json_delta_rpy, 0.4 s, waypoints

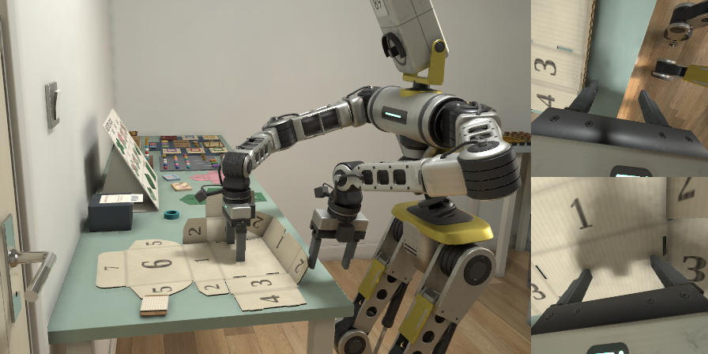R 515 -8 15, 1 0 -100, -2 -100 0, 104. L 348 179 38, 11 -18 -98, -99 1 -11, 71. Base. Camera 798 1145 497, -29 -93 -25, -96 29 3

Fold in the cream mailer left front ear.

{"right": {"position": {"x": 0.0, "y": -0.2, "z": -16.0}, "rotation": {"roll": 0.2, "pitch": 0.1, "yaw": 0.1}}, "left": {"position": {"x": 68.3, "y": -22.1, "z": 0.4}, "rotation": {"roll": 0.1, "pitch": 0.3, "yaw": 0.2}}, "base": {"forward": -0.1, "left": 0.0, "turn_left": 0.0}}
